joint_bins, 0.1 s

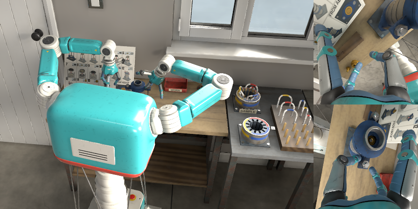R joints 84 59 -63 120 -89 64 -81, 429 -85 178, 17 47 -86, 94 -33 0, 31, tips 0 -23 123, 92 0 112, 0 21 123, -92 0 112. L joints 98 50 -72 113 -77 90 3, 397 118 180, -1 0 -100, 16 -99 0, 28, tips 0 21 123, 94 0 110, 0 -21 123, -96 0 109. Torso joints 325. Camera -933 -469 1247, 74 18 -65, 25 -97 2

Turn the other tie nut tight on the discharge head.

126 125 131 118 143 134 91 56 128 129 128 129 128 127 128 128 128 128 128 128 128 128 128 128 128 128 128 56 128 128 128 128 128 128 128 128 128 128 128 128 128
